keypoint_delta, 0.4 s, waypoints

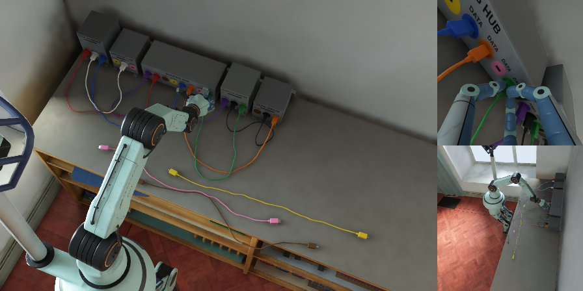R -46 1628 1006, 31 55 77, 91 -42 -7, 9, tips 0 -18 145, 1 1 137, -16 10 145. Base. Camera 2512, 0 90 43, 100 0 0

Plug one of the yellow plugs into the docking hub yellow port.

R485462464491503501509495500t500498501i512507507m498500501 B500500500
